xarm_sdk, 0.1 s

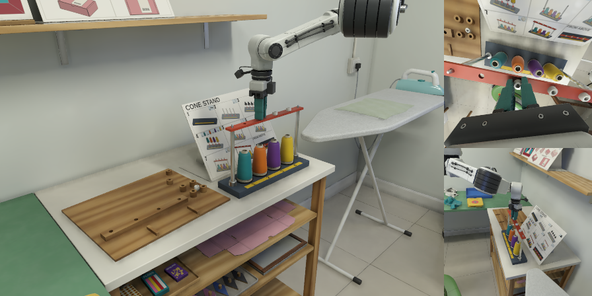R 665 -217 1049, 1 0 -100, 5 -100 0, 17. Base. Camera 218 853 1396, 45 -81 -38, -88 -48 -2
arm.set_servo_cartesian([665.1, -217.3, 1048.5, 179.7, -0.3, 2.7])
arm.set_gripper_position(157)
base.move(0.0, 0.0, 0.0)

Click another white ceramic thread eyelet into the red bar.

arm.set_servo_cartesian([665.2, -217.4, 1041.2, 179.8, -0.3, 2.7])
arm.set_gripper_position(0)
base.move(0.0, -0.2, 0.0)
